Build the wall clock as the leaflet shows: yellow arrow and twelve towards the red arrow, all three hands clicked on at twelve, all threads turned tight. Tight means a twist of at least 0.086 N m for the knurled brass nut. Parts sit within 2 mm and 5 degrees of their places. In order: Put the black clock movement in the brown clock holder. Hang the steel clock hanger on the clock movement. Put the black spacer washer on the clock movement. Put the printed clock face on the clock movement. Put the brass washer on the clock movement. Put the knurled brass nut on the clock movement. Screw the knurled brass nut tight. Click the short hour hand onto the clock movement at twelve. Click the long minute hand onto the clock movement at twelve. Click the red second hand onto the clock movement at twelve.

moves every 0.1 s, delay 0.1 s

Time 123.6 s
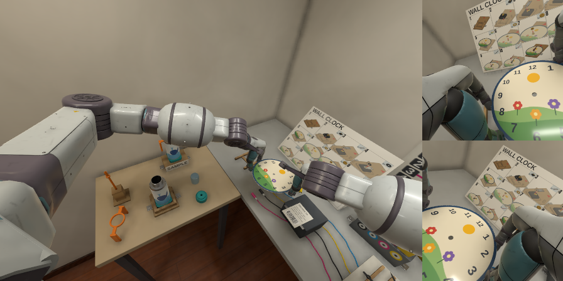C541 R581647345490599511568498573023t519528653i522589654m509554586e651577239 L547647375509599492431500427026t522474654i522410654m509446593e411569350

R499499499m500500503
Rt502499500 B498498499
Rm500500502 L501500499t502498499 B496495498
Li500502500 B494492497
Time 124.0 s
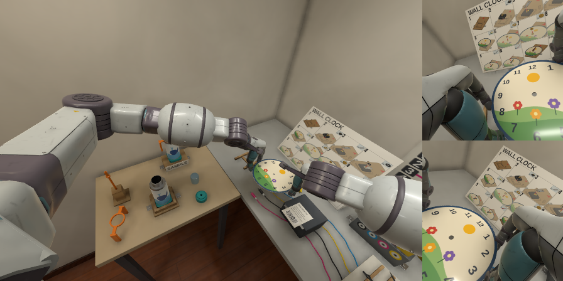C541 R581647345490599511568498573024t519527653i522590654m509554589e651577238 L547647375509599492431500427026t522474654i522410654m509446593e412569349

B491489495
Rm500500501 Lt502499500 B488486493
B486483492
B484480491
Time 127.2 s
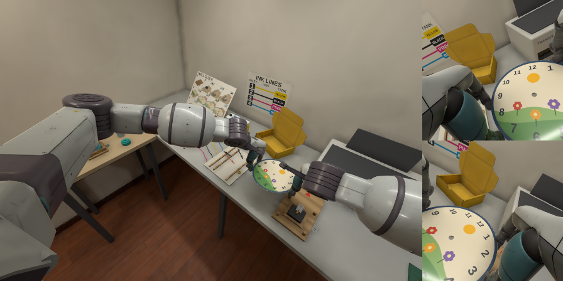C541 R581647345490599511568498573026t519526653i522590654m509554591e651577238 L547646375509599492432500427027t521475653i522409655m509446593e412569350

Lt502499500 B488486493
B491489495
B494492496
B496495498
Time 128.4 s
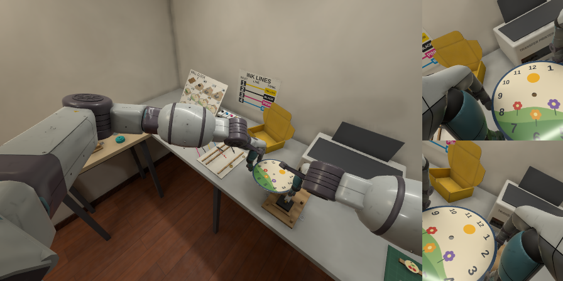C541 R581647345490599511568498574026t519526653i522590654m509554591e651576238 L547646375509599492432500427027t521475653i522409655m509446593e411569350

R516502474500487500500 L502502455500487500500
R518505469501485500500 L505504448501485500500e513519499
R518510467500484500500 L506510443501484501500e521523500
R518513467500484501500 L506513442500483501500e527527499
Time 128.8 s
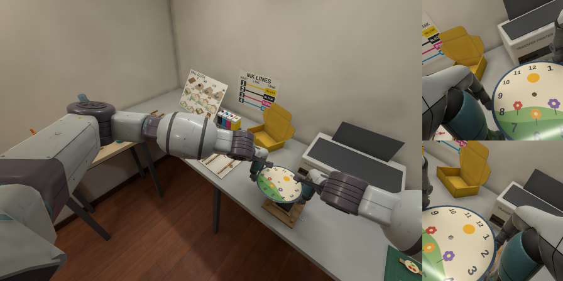C541 R586648336489599509554498584026t520526653i522590654m509554591e656573225 L548647360511599493445500417027t522475653i522409655m509446593e413575349

R517516469500484501500 L507516442500484501500e533531497
R516518469500484501500 L507518443500484501500e538534496
R514521471500485501500 L508521445500484501500t500500499e541537493
R513524472500486501500 L508524448500485501500e542539490
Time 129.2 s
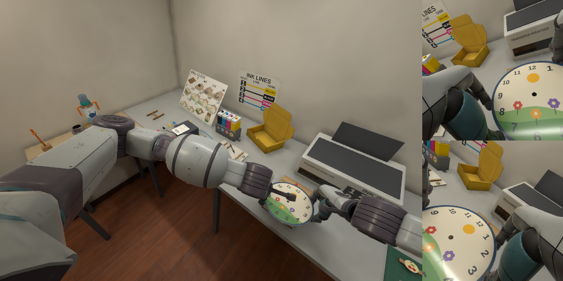C541 R593654323488599507534498594026t520526653i522590654m509554591e660569206 L550653337512599496465500406027t522475653i522409655m509446593e424587348

R511523479500488501500 L507524458501488501500e536535488
R507524485500491500500 L505524468501491501500t500500501e528529488
R504515493500495500500 L503516483
Rt501499500m500500502 L502506494500498500500
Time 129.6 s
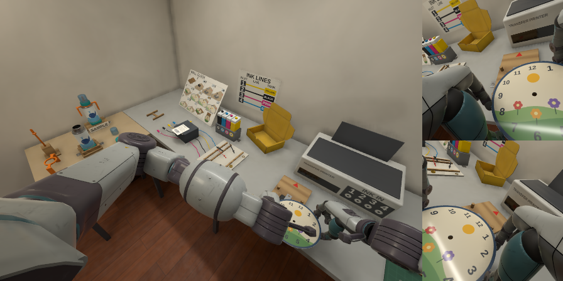C541 R598664313486599505517498599026t520526653i522590654m509554591e661567196 L552663320512599498483500402027t522475653i522409655m509446593e437601344

Rt502499500
hold
hold
Rt502501500
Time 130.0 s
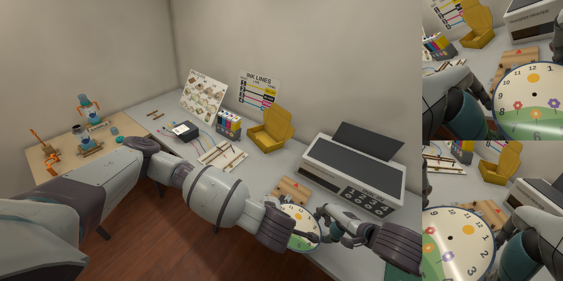C541 R598665313486599504515498599027t520524653i522590654m509554593e661567195 L553664318512599498484500401027t522475654i522409655m509446593e439603343

R500500505t503501500 L501500504500500501500i501501499
R501501520500499501500 L502499518
R502502536500499502500e499503531 L504498533500499502500e497488506
R503503545500499503500t503502499e498502538 L505499542500498503500e497485508
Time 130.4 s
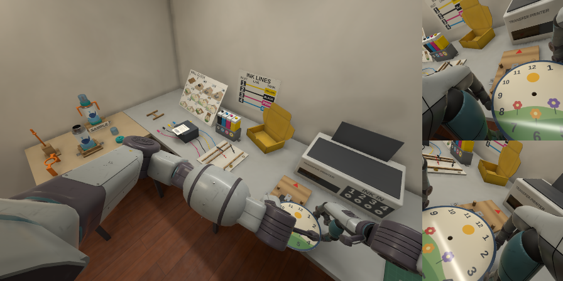C541 R598665316486599504514498599027t520524653i522590654m509554593e661568198 L553664321511599498485500401027t522475654i522409654m509446593e439602344

R504503547500499503500 L505499544i500502500e497486507
R504502545 L505500543500499501500t500498499i500500501e495488506
R502500540t503502500 L504500539t500495499i500503500m500500498e495489505
R501501528500500500500 L503500528500500500500t501491498i501507499m500501496
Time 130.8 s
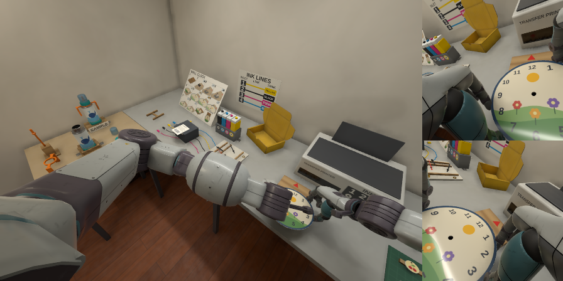C541 R600666333482598503513499599027t521525652i522590654m509554593e659568212 L555664337508600498487499401027t521474653i522408654m509446593e437596345

R500502516t503502501 L501501515i501508499
R500503507 L501503504t501495499i501506499m500500496
R499504502i500500501 L501504500t501499501i500503500m500500496
R499505500 L501505498t501501501i500501500m500500496
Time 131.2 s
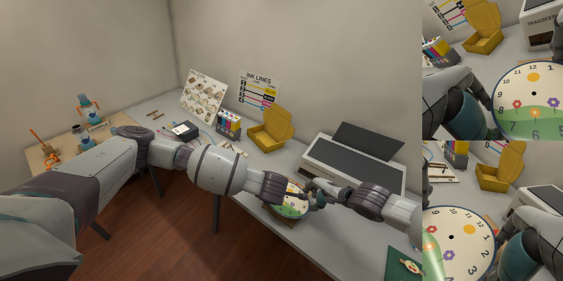C541 R600667342482598503512499599027t521525653i522591654m509554593e658569220 L555665346508600498487499401019t521469652i522412654m509446589e436595346

R499505499t504502500 L501505498t501502500m500500496
R499504500 L501505499t501502500i500501500m500499499
R499504500 L501505499t501502500m500500501
R499504500 L501504498t501502500i500501500m500500503
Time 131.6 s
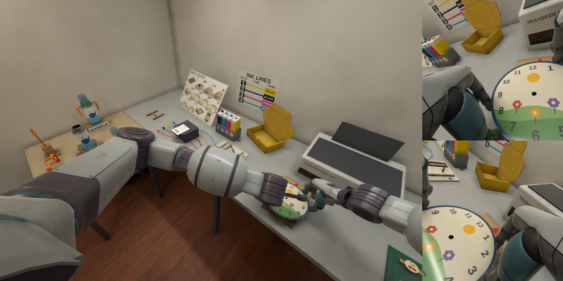C541 R600669342482598503512499599027t521525653i522591655m509554593e658570220 L555667346508600498487499401022t521471652i522411654m509446584e436596346

Ri500499499 L501503498i500501500m500500503
Rt503501500 Lt500502500i500501500m500500503
R499501500 Lt500502501i500499500m500500506
Rt502501500 Lm500500503
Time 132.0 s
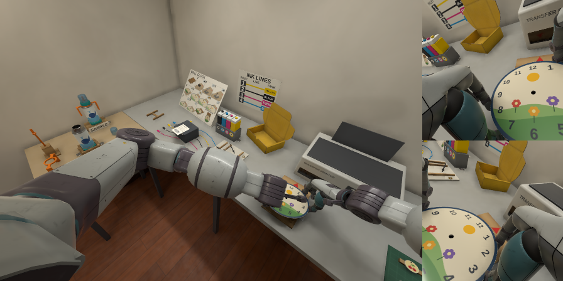C541 R600670342482598504512499599026t523526653i522590654m509554593e658571221 L555668346508600498487499401024t521473653i522410655m509446588e436596346

Li500499500m500500503
Lm500500502
R500501499502500500500t501501500 L501499498502501500500
R500500498503500500500 L501499497503501500500i500501500
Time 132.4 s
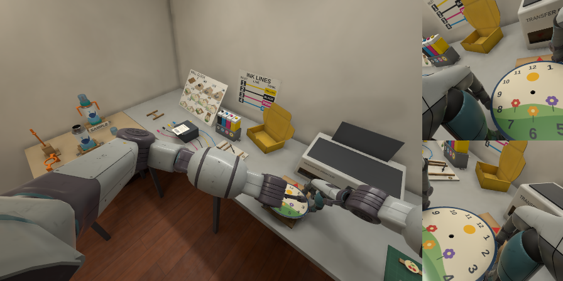C541 R600670342482598504512499599026t523525653i522590654m509554593e658571221 L555668346508600499487500401027t521474654i522408655m509446592e436596346

R501501497503501500500 L502500496503501500500
R501501497503501500500t500501500 L502500496503500500500i500502500
R501503498503500500500 L502501497503500500500
R500503499 L501503498i500503500
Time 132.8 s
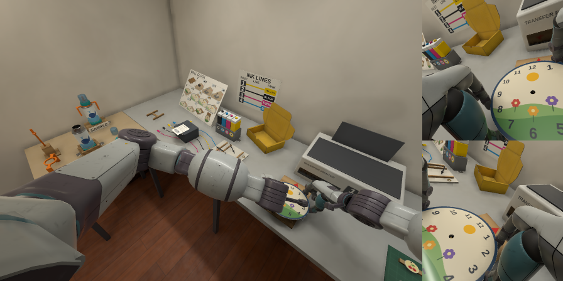C541 R601670341481598508513494599026t522525653i522591654m509554593e658572218 L556668345508600503487504401027t521474654i522408655m509446593e437597346

Ri500500501
R499501500
hold
hold
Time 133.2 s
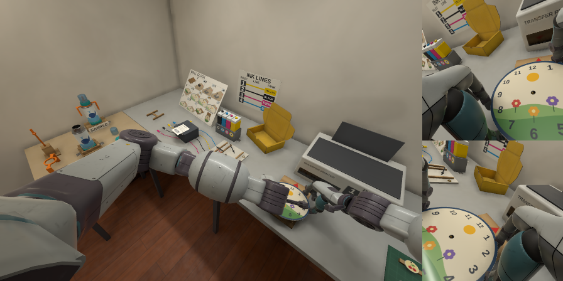C541 R601671341481598509513493599027t521525653i522591655m509554593e658573217 L556668345508600504487505401026t521474654i522409655m509446593e438597345

L500500499
hold
R499501500i500499499
R498501500 L499501500
R498502500i500499499 L499503500
R499503500t501500500 L499504499i500502500
R500505500 L500504499
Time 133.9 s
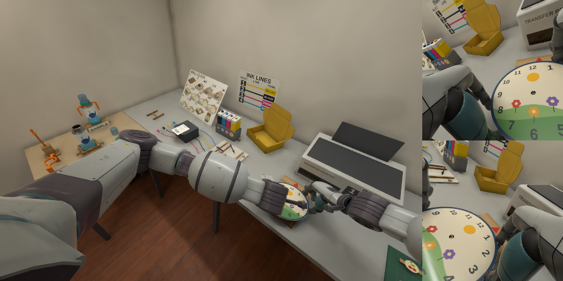C541 R601672341481598509513493599026t521525653i522590654m509554593e658574217 L556669345508600504487505401026t521474654i522409655m509446593e437598345

R500505500 L500504499
R499504500 L500504499i500502499
R499504500 L500504499
R500504500 L500504499e502499500
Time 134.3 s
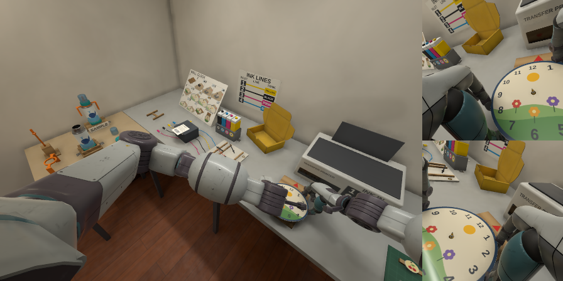C541 R600673341481598509512493599027t521525653i522590654m509554593e657575217 L555670345508600504487505401026t521474654i522410655m509446593e437598345

R500504500i500500501 L500505499i500501500
R500504499t501501500
hold
Rt501502499 Li500501500
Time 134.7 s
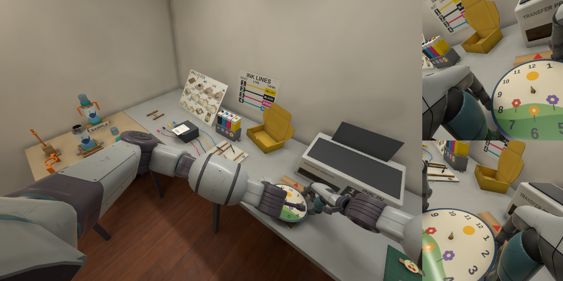C541 R601674342481598510512492599027t521525653i522590655m509554593e657575217 L556672345508600504487505401026t521475654i522410654m509446593e438599345

Ri500501500
R500504500
R501502500t501501500 L500500501i500501500
R501500500 L499501501i501500500
R503500500 L498501501i501500500
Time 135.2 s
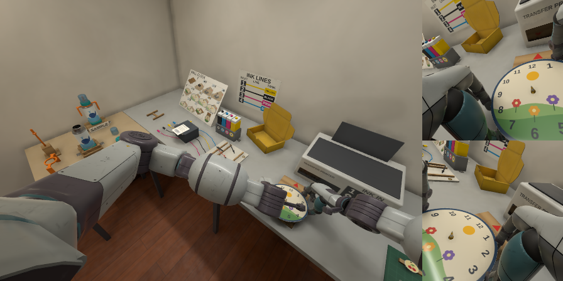C541 R601674341481598510512492599026t522526653i522590655m509554593e657575217 L555672345508600504487505401026t521475654i522410655m509446593e437599345

R504500500 L497500500501500500500i500499500
R506500500t500500501i499501500 L496499500i499500500
R506498499 L495498500
R506494499 L494494501
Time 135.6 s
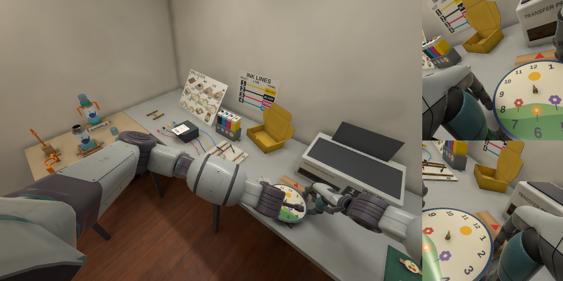C541 R602674341481598509513493599026t522526653i522591655m509554593e658575217 L554672345508600505487506401026t521475654i522409655m509446593e436599345

R504487500t500499500 L495487500
R503478500e504486496 L497477500e497488506
R502470500e505482495 L499470500e499484507
R501466499e505481494 L500466501e499483507
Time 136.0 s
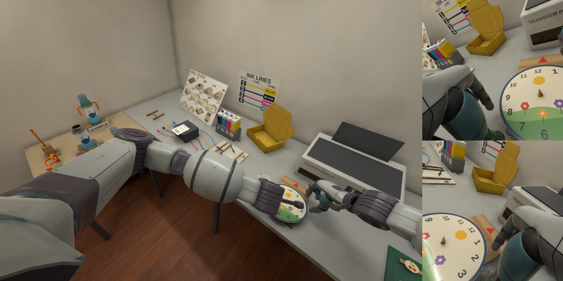C541 R604667341482598509513493599027t522525653i522591655m509554593e659571215 L552665345508600505487506401026t521475654i522410655m509446593e434596345

R500469500500500500500e504484495 L500470500e500486506
R500482500e502491497 L500482500
R500494500e501496499
L500500500
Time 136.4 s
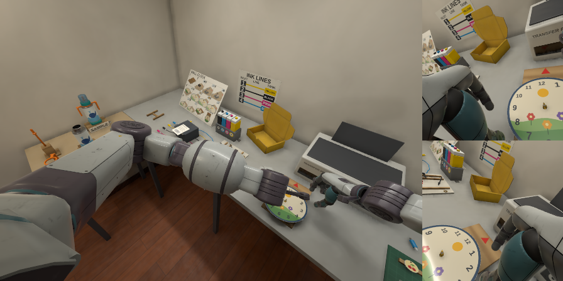C541 R604657341482598510513493599027t522525653i522591655m509554593e660565213 L552655346508600505487506401026t521475654i522410655m509446593e434591348

hold
hold
hold
Lt500502500i500497501
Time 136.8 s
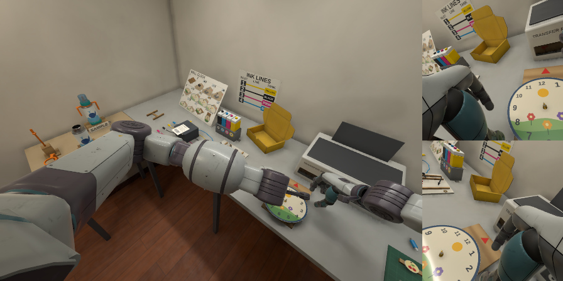C541 R604657341482598509513493599027t522525653i522591655m509554593e660565213 L552655345508600505487506401026t521475654i522410655m509446593e434591348

Lt500511502i499487502
Lt500524502i499474501
Lt500529500i500472499
Lt500527496i501476496
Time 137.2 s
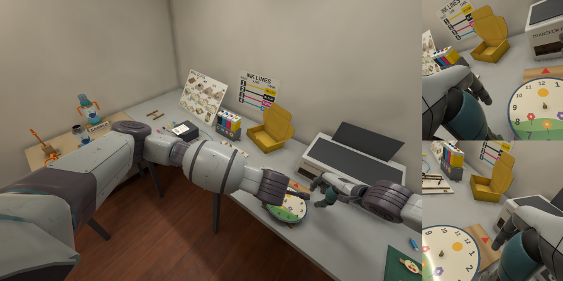C541 R604657341482598509513493599027t522525653i522591655m509554593e660565213 L552655345508600505487506401055t521493656i521388657m509446593e434591348

hold
hold
hold
R500499499 L500500502500501500500t500498501i500501500
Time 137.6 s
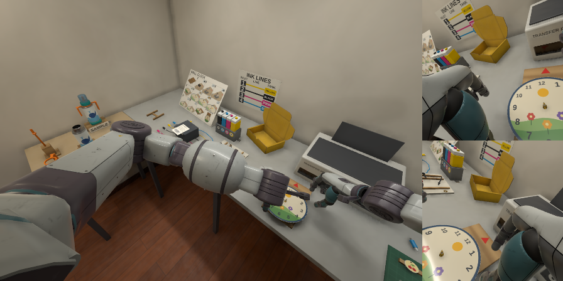C541 R604657341482598509513493599027t522525653i522591655m509554593e660565213 L552655345508600505487506401084t521513652i522371653m509446593e434591348

R501493490500497499500 L498497512499503500500t500492501i500504501
R502486479499494499500 L496495524499506500500t500488501i499506501
R502485464498491498500i500499500 L494494537499510499500t500488501i499508501
R503489453497489498500 L492496546499512499500t501491501i500510501e469479503
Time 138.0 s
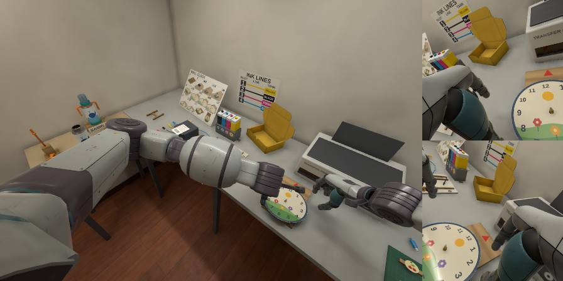C541 R605653335482598508507493600027t522525653i522591655m509554593e661563209 L551654352508600504481505402073t521505653i521377654m509446593e431588348

R503495442497487498500 L490499556498513498500i500510501e468477502
R504499438497485498500 L489500563498514498500t500498498i500510500e470478501
R504506440497485497500 L489503566498515498500t500495499i500510500e475482500
R503509450497487498500 L489504566498515498500t499492500i500510496e482484501
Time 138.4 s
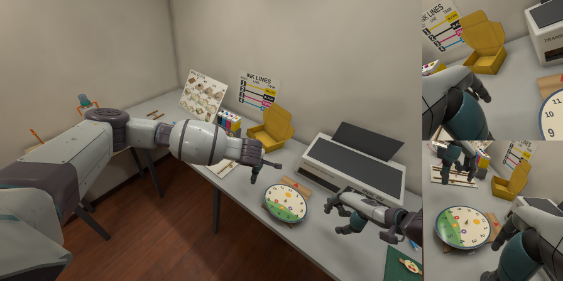C541 R606652312486599502488497599027t522525653i522590655m509554593e662556191 L548654374509600499463503407058t522497653i521390655m509446593e420580350

R502507470498492499500 L489507566498515498500t500491498i501510490e490486501
L489509566498515499500t501490492i502509486e497487503
R500501500 L489511565498515499500t502489486i503508485e505489504
L490513561499514498500t502490482i502508490e511493505
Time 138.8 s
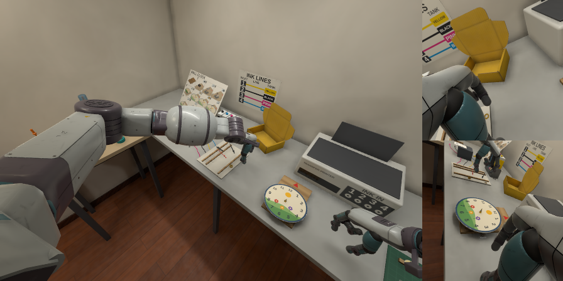C541 R607654301488599499479498598027t522525653i522590655m509554593e662553180 L543657400508600494444500417038t522484648i523405642m509446593e416573351

L492513551499512498500t502493488i502509496
L494512538500509499500t500493494i501510499
L496508521500505499500t500491498i501505500
Lt500492499i501505500
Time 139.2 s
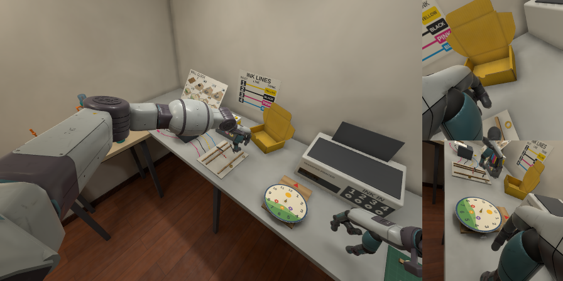C541 R607654301488599499479499598027t522525653i522590655m509554593e661553180 L540662419508599491431499428019t524472633i526417635m509446593e422572352

Lt500494500
L500500500t500499500i500503500
Lt500499500
Lt500498500
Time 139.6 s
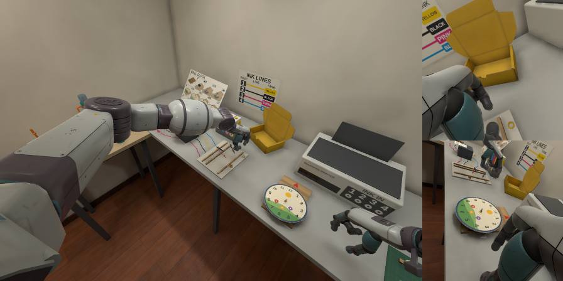C541 R607654301488599499479499598027t522525653i522590655m509554593e662553181 L540662420509599491431500428013t524466633i526420635m509446593e422573352

Lt500501500i500501500
Lt500498499i500503499m500500498
Lt500498500i500499500m500499500
Lt500499500i500501500
Lt500499500i500499500m500500501
Lt500499500
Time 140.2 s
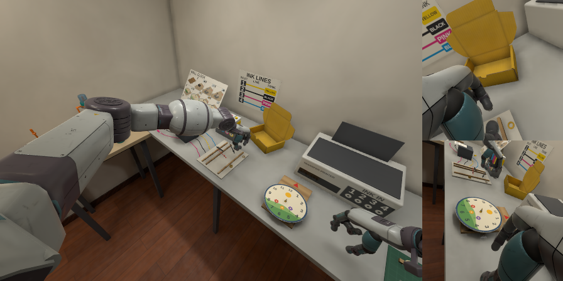C541 R607654301488599499479499598027t522525653i522590655m509554593e662553181 L540662420509599491431500428010t524464633i526421635m509445593e422573352

L501503499i500499500
L503511497
L505518495500501501500
L506522495501501501500
L506522496501501500500e509508499
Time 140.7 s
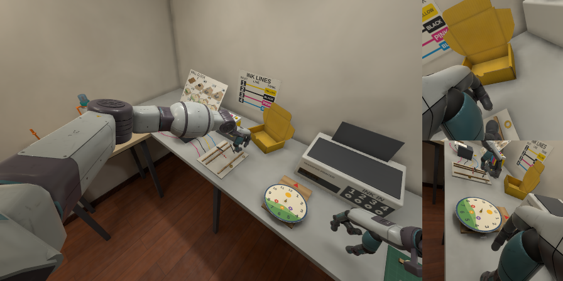C541 R607654301488599499479499598027t522525653i522590655m509554593e662553181 L541667418508599491430499428010t524463633i526421635m509446593e425576352

L506522495501501500500
L506520495
L503519497
L501516499
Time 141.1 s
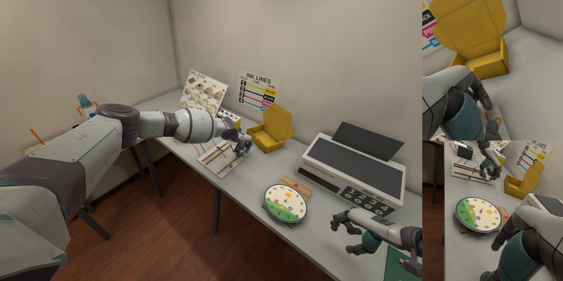C541 R607654301488599499479499598027t522525653i522590655m509554593e662553181 L543675417508599492430500429010t524463633i526421635m509446593e427579352

L500509500
L500506500
hold
hold
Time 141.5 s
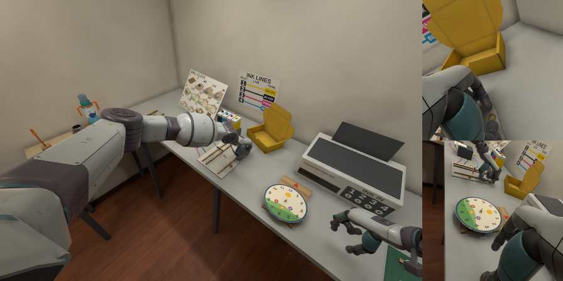C541 R607654301488599499479499598027t522525653i522590655m509554593e662553181 L544679417508599492430500429009t524463633i526421635m509446593e429581351

hold
hold
Lt500500501i500499501
Lt500499501i500501501
Lt500496501i500504501
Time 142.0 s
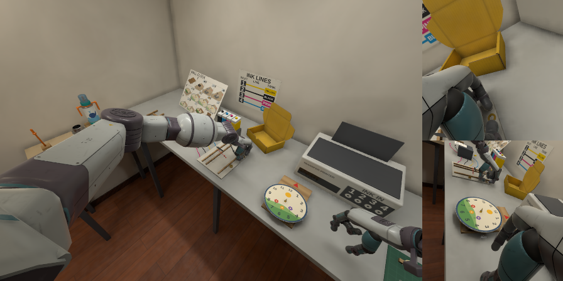C541 R607654301488599499479499598027t522525653i522590655m509554593e662553181 L544679417508599493430500429009t524463633i526421635m509446593e429581351

hold
Lt500496500i501505500
Li501505500
Lt500498500i501505500
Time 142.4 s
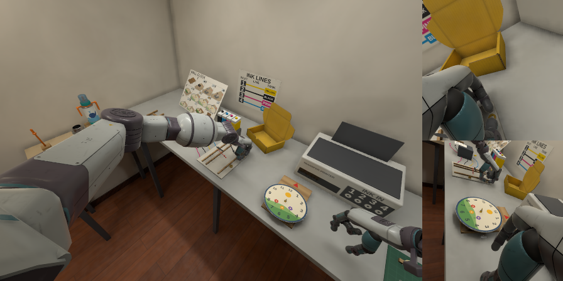C541 R607654301488599499479499598027t522525653i522590655m509554593e662553181 L544679417508599493430500429003t524459633i527426635m509446593e429581351

Lt500498500i500504500
Lt500501500i499500500
Lt500499499i500502499m500500498
Lm500501496
Lt500498499i500503499
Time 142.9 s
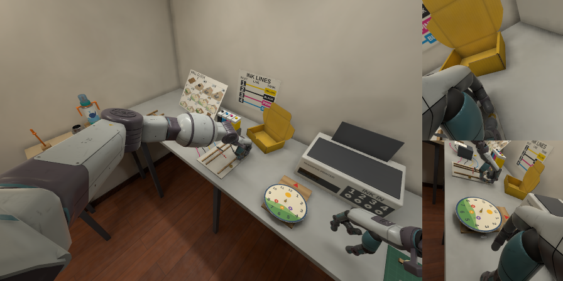C541 R607654301488599499479499598027t522525653i522590655m509554593e662553181 L544679417508599493430500429001t524458633i527428635m509446592e429581351

Lm500500496
Lm500500496
hold
Lm500500497
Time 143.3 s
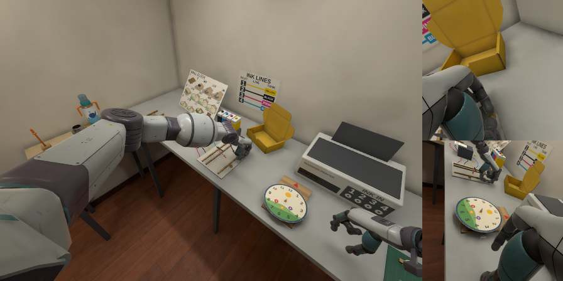C541 R607654301488599499479499598027t522525653i522590655m509554593e662553181 L544679417508599493430500429001t524458633i527428635m509446586e429581351

hold
Lm500499498
hold
hold
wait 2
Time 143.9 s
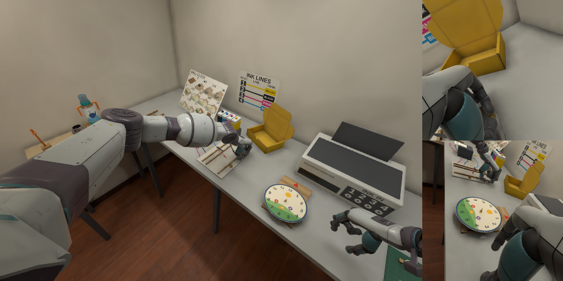C541 R607654301488599499479499598027t522525653i522590655m509554593e662553181 L544679417508599493430500429001t524458633i527428635m509445583e429581351

hold
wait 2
L499498500
L499493499
L500487499
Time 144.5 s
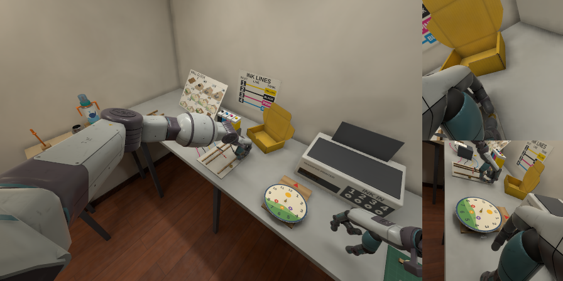C541 R607654301488599499479499598027t522525653i522590655m509554593e661553181 L544679416508599492430500429001t524458633i527428635m509445583e429581351

L501482497500501500500t501498500
L505479490500503500500i500502499m500500501e495487503
L509477482499505500500e495485503
L515476470499507500500e495487503
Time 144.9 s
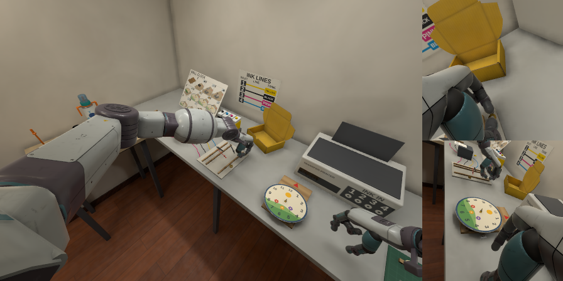C541 R607654301488599499479499598027t522525653i522590655m509554593e662553181 L545671414508599493428501431001t524459633i527429635m509445584e426578352

L519477460499508500500t500498499m500500501e496489502
L525480449500510500500e499492502
L528483444499511500500e504494502
L529488440499512500500e508497502
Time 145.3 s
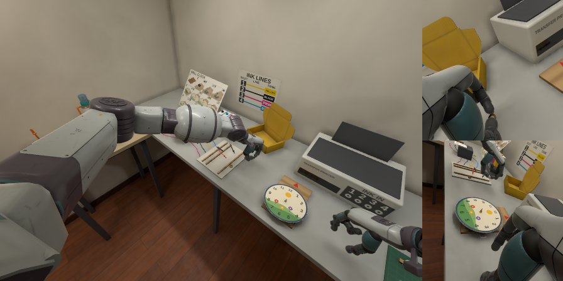C541 R607654301488599499479499598027t522525653i522590655m509554593e662553181 L555662393507599491419500441001t524459633i527429635m509445585e425573353

L530491440499512500500e512499502
L530495439499511500500t500497499e516501502
L529499440499511500500i500503499
L529500440499512500500m500500499
